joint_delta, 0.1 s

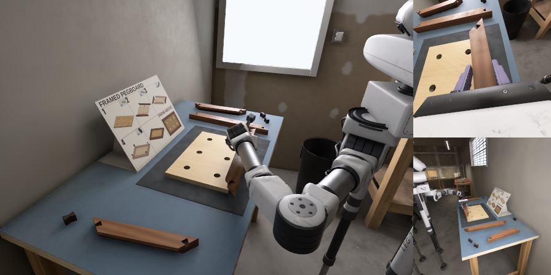R joints -57 87 91 133 64 44 37, 555 -237 897, -15 -80 -59, -98 18 0, 44. Torso joints 561. Base. Camera 617 671 1407, 9 -88 -48, -99 -12 3

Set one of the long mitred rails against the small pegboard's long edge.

R535496526513524480494490 B500500500
